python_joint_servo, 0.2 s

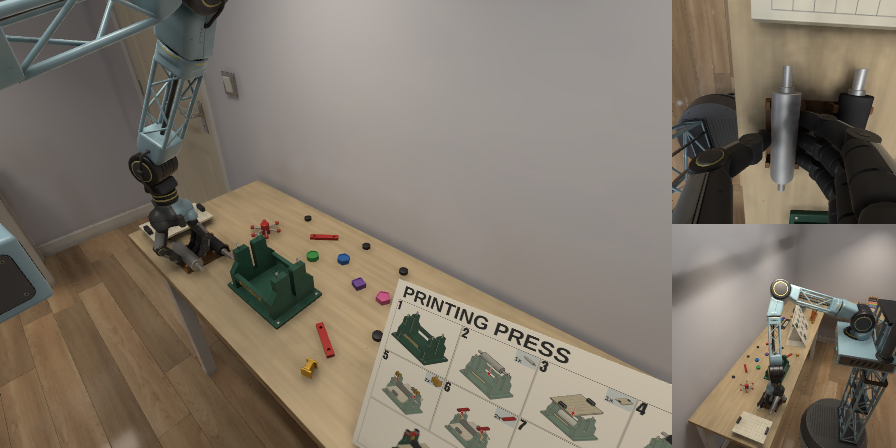R joints -2 72 37 115 87 -34 -63, 498 298 36, 0 0 -100, 99 -14 0, 31, tips 0 -28 176, 30 27 178, 0 27 178, -30 27 178. Torso joints 749. Base. Camera 148 -519 640, 66 50 -56, 58 -81 -3
arm.servo_j([-0.029, 1.248, 0.637, 2.009, 1.511, -0.600, -1.098])
arm.gripper.move(0.031)
arm.move_thumb(0.000, -0.028, 0.176)
arm.move_index(0.030, 0.027, 0.178)
arm.move_middle(0.000, 0.027, 0.178)
arm.move_ring(-0.030, 0.027, 0.178)
torso.move(0.749)
base.move(0.000, 0.000, 0.000)

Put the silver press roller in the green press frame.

arm.servo_j([-0.017, 1.207, 0.658, 2.037, 1.548, -0.607, -1.117])
arm.gripper.move(0.016)
arm.move_thumb(0.000, -0.011, 0.170)
arm.move_index(0.030, 0.018, 0.176)
arm.move_middle(0.000, 0.018, 0.176)
arm.move_ring(-0.030, 0.017, 0.175)
